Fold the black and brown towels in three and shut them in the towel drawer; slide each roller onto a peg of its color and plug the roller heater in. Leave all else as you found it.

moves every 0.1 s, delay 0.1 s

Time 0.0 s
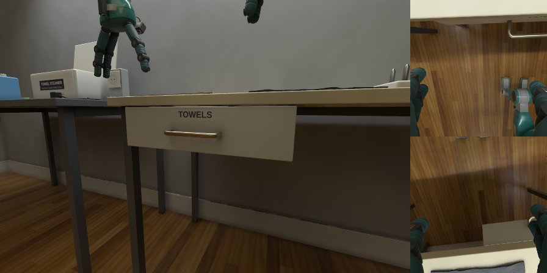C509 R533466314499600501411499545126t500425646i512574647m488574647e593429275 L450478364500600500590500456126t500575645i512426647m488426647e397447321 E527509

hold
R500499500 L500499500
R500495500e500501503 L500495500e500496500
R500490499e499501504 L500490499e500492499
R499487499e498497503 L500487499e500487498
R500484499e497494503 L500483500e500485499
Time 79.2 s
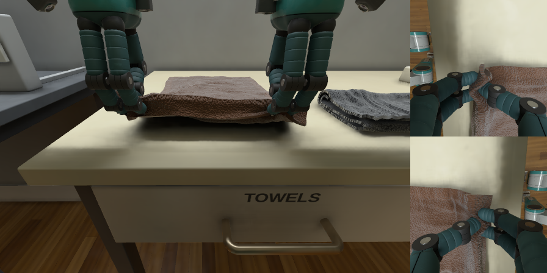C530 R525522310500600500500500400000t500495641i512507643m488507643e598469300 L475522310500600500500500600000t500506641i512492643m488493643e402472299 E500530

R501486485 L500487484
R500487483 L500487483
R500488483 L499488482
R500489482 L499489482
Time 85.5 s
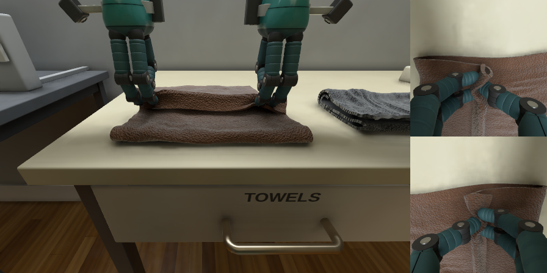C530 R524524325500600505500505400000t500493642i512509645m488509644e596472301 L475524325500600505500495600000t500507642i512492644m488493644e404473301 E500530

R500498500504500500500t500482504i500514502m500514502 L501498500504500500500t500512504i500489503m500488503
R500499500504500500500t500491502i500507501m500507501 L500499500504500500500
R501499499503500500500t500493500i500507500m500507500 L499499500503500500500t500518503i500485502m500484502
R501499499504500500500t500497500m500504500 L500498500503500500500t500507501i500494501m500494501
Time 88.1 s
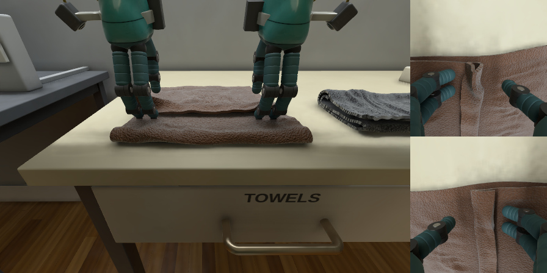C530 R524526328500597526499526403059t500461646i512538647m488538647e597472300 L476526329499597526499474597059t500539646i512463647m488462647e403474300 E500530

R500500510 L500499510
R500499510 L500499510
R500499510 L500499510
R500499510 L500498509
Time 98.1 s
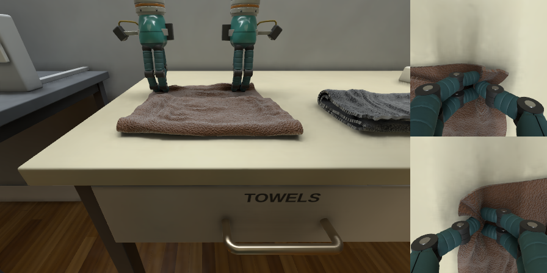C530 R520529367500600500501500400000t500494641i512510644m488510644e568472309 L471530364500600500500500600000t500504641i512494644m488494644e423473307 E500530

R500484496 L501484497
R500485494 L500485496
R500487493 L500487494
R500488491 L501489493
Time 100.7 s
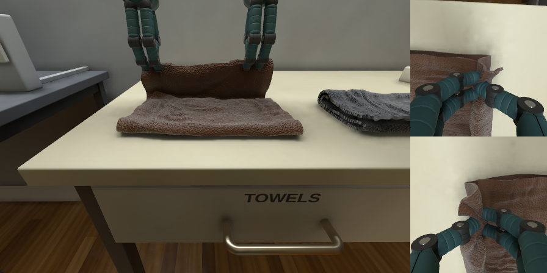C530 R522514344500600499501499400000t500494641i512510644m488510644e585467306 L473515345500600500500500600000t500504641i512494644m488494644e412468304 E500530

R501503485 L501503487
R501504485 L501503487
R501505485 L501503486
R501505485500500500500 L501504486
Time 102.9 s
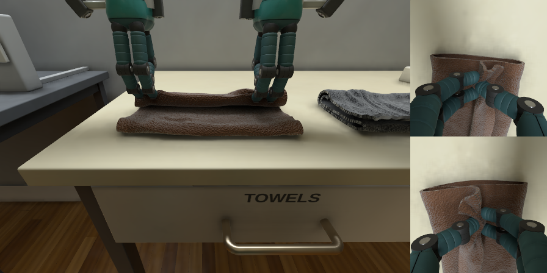C530 R523522326500600497500497400000t500494641i512510645m488510645e593473302 L474523329500600496500504600000t500505642i512494644m488494645e406473302 E500530

R500498502497500500500t500499500i500498499m500498499 L500498501497501500500t500513504i500490502m500490502
R500498502497500500500t500487504i500509501m500509501 L500498502497500500500t500518504i500486502m500486502
R500498502497500500500m500508502 L500498502497500500500t500508502i500494501m500494501
R500498503497500500500t500481504i500514501m500514502 L500498502497500500500t500508500i500493500m500492500
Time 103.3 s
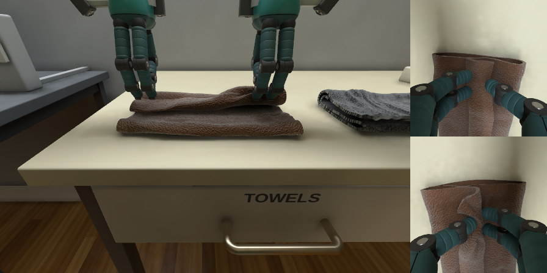C530 R523522327500600493500493400009t500487643i512513645m488513645e592473303 L474522329500600492500508600020t500519646i512482647m488482647e407473302 E500530

R499498503497500500500t500492502i500506501m500506501 L500498502497500500500t500502500i500497500m500497500
R499498502497500500500t500492500i500508500m500508500 L500498502497500500500t500506500i500493500m500493500
R500498502497500500500t500497500i500504501m500504500 L501498501497500500500t500503500i500496500m500497500
R500498502497500500500t500494500i500507500m500507500 L501498501497500500500t500507500i500493500m500493500
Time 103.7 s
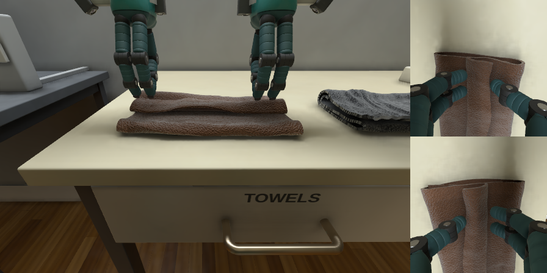C530 R523521328500599487500487401033t500474646i512525646m488524647e590473303 L474521330500599487500513599033t500526646i512476647m488476647e409473303 E500530

R500498502498500500500t500497500i500504500m500504500 L500499502497500500500t500503500i500497500m500497500
R500498503498500500500t500493500i500507500m500507500 L500499502497500500500t500507500i500493500m500492500
R500498503497500500500t500497500i500503500m500503500 L500498501497500500500t500503500i500497500m500497500
R500498502496500500500t500493500i500507500m500508500 L500498502498500500500t500508500i500492500m500492500
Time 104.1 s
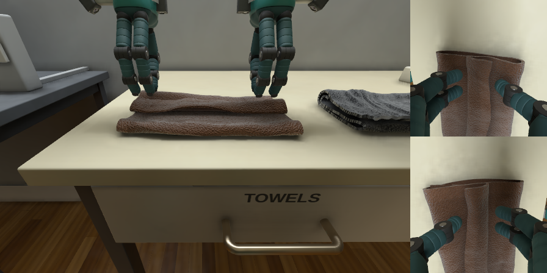C530 R523520329500599484500484401045t500468646i512531647m488531647e589473304 L474520330500598483500517598045t500532646i512470647m488470647e410472304 E500530

R500499502497500500500t500497500i500503500m500504500 L500498502498500500500t500503500i500497500m500497500
R499499502498500500500t500494500i500506500m500507500e497494502 L501499501497500500500t500506500i500493500m500493500
Rm500504500e499492501 Le502494502
R500499501499500500500i500504500 L500500500
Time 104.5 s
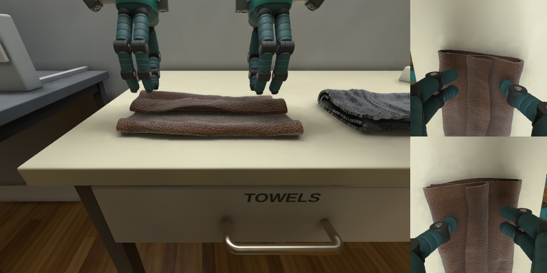C530 R523519329500598480500480402056t500463646i512536647m488537647e588470305 L475520331500598479500521598056t500537646i512464647m488464647e412471304 E500530

Rt500498500
hold
hold
R500502499 L500502499
R500505497 L501504497
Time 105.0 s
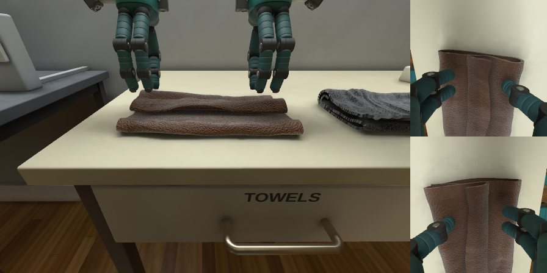C530 R523519329500598479500479402060t500461646i512538647m488538647e588471305 L475520331500598479500521598059t500538646i512462647m488462647e411471304 E500530

R500508496 L501507496
R499510495 L502509495
R499510494 L502509493
R499509494 L502508492500501500500
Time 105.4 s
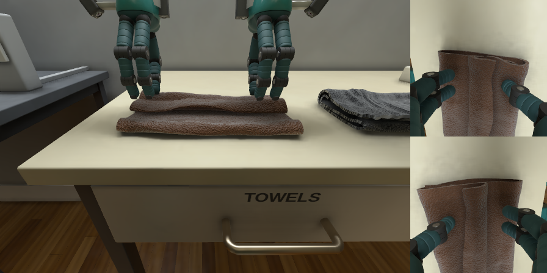C530 R522523327500598479500479402060t500461646i512538647m488538647e588473304 L475523329500598479500521598059t500538646i512462647m488462647e411473304 E500530

R499506492 L501506491
R499503489 L501503490
R499500488 L500501488
R500500488 L500500488t500501500
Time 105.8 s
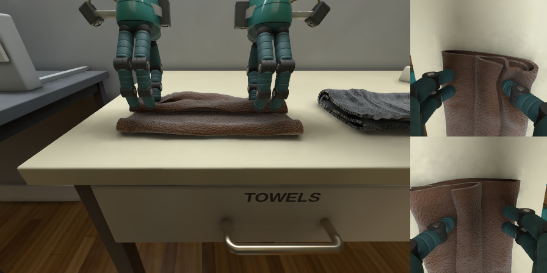C530 R522525323500598480500480402060t500461646i512538647m488538647e590474304 L476525325500598480501520598059t500539646i512462647m488462647e409474303 E500530

R500499489 L500500488t500501499
R499499489 L501500488
R499499489 L501499488
R499499489 L501498488
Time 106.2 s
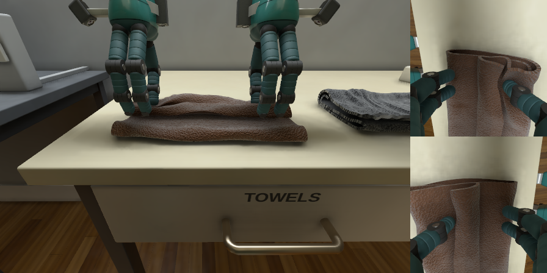C530 R522524318500598480500480402060t500461646i512538647m488538647e591474303 L476525319500598480501520598061t500540645i512462647m488462647e408474302 E500530

R499498490 L501498489
R499498489 L501499489
R499498489 L501498488
R499498489e503496499 L502497488
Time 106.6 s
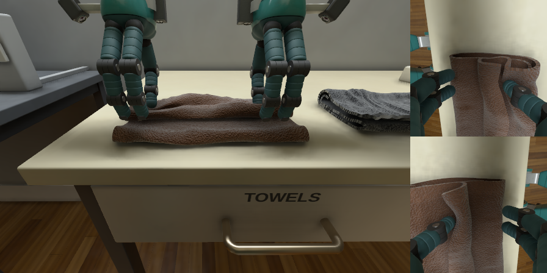C530 R521524314500598480500480402060t500461646i512538647m488538647e592474302 L476524314500598480501520598061t500540645i512462647m488462647e406474302 E500530

R499497489 L502497489
R499497489 L501498489
R499497488 L501498488
R499497488 L501497489
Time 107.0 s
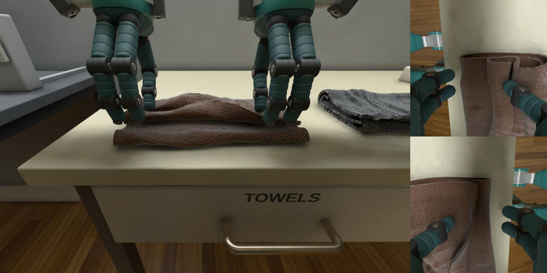C530 R521523309500598479500479402060t500461646i512538647m488538647e593473302 L477523309500598480501520598061t500540645i512462647m488462647e406474301 E500530

R499498489 L501497489
R498498489 L501497488
R498497489 L501497489
R499496489 L500496490
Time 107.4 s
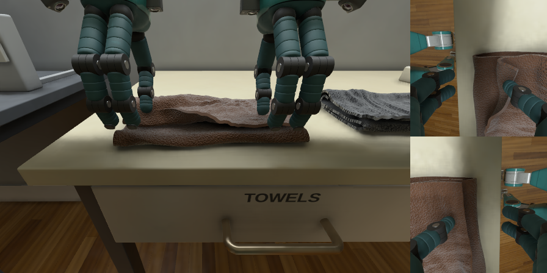C530 R520522304500598479500479402060t500461646i512538647m488538647e593473302 L478522304500598480501520598061t500540645i512462647m488462647e405473301 E500530

R499493491 L500493491
R499491494 L500491493
R500489496 L500490495
R500489496 L500490496
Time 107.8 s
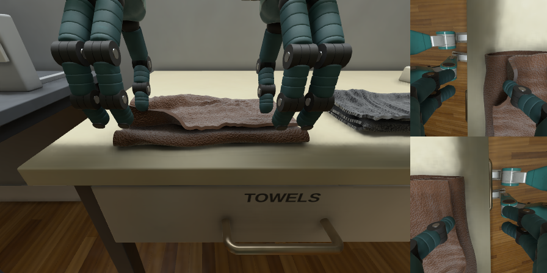C530 R520519300500598479500479402060t500461646i512538647m488538647e594471302 L478519301500598480501520598061t500540645i512462647m488462647e405471301 E500530

R500491496 L500491497
R500494497 L500493498
hold
R500499500
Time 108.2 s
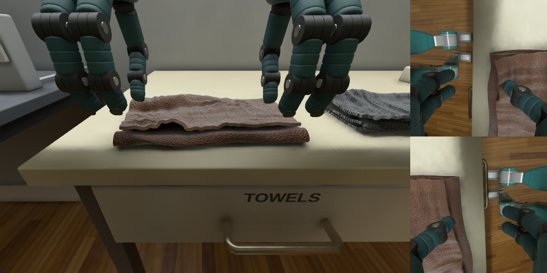C530 R520515299500598479500479402060t500461646i512538647m488538647e593470302 L478515300500598480501520598061t500540645i512462647m488462647e405470301 E500530

hold
hold
B497500500
B488499500
B475498500
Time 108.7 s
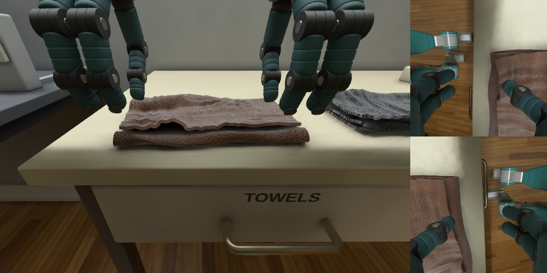C530 R520515299500598479500479402060t500461646i512538647m488538647e594470301 L478515300500598479501521598061t500540645i512462647m488462647e405470300 E500530

B462497500
B451497500
B443496500
B439496500
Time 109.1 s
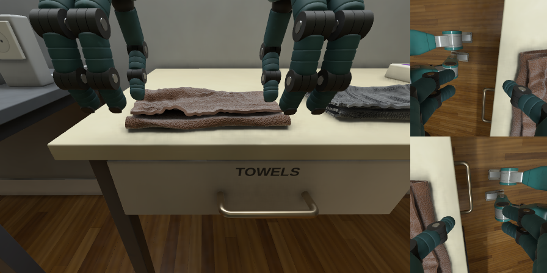C530 R520515299500598479500479402060t500461646i512538647m488538647e594470299 L478515300500598479501521598061t500540645i512462647m488462647e405470298 E500530

B437496501
B439496501
B444496500
B452496500
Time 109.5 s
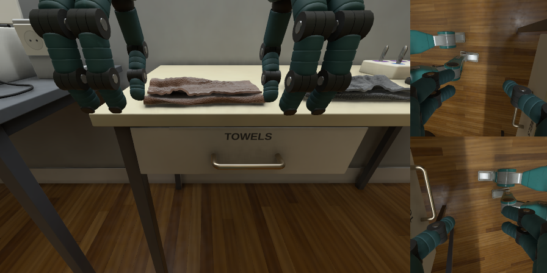C530 R520515299500598479500479402060t500461646i512538647m488538647e594470300 L478515300500598480501520598061t500540645i512462647m488462647e405470299 E500530

B462497500
B474498500
B487499500
hold
